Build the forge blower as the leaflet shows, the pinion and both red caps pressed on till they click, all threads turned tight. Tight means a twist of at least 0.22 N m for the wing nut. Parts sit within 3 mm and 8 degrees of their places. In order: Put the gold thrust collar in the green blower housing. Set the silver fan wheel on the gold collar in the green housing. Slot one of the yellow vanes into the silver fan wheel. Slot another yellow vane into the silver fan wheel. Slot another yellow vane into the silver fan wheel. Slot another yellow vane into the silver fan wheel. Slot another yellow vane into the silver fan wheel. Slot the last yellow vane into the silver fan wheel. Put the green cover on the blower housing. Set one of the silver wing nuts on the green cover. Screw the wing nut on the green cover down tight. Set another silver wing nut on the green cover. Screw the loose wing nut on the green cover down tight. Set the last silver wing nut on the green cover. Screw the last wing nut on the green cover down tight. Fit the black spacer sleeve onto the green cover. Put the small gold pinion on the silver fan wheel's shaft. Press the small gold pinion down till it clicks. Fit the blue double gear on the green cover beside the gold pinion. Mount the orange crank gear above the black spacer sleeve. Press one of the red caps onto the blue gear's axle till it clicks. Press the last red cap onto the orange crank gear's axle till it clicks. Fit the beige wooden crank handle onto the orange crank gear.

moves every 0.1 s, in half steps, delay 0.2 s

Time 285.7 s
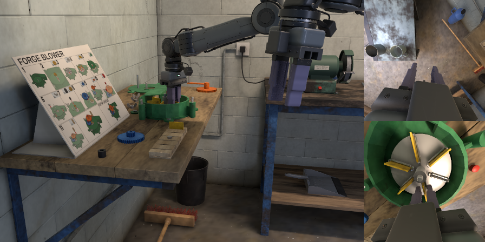C517 R490584577500600501566500575017e566504534 L545541409489599495461500592039e640494427

R500486500
R499476497
R500464493500498500500
R501460477500494500500
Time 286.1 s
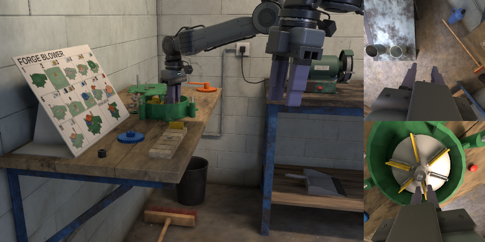C517 R491582577500600501567500575017e567504534 L545541409489599495461500592039e640494427

R503468456500488500500
R503484427498482499500
R505498407498476499500
R507506394500472500500
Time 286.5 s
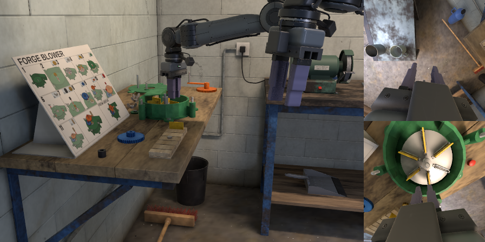C517 R491575570499600501561500579017e572504535 L545541409489599495461500592039e640494427

R506508391500472500500
R506508388500472500500
R503510389500470500500
R505510392498472499500
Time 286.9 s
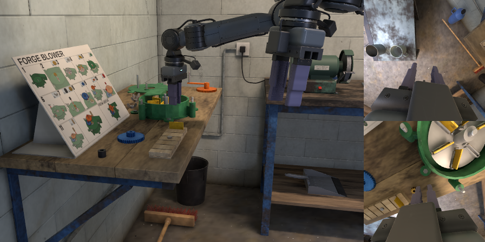C517 R492576546500600501544499590017e579503538 L545541409489599495461500592039e640494427

R504508401498474499500
R503506420500480500500
R503504446499486502500
R502502472497492501500
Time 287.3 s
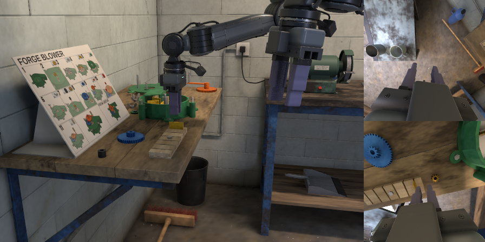C517 R493578524500600501524499597017e578503543 L545541409489599495461500592039e640494427

R501500488
hold
R500500500500500500500
hold
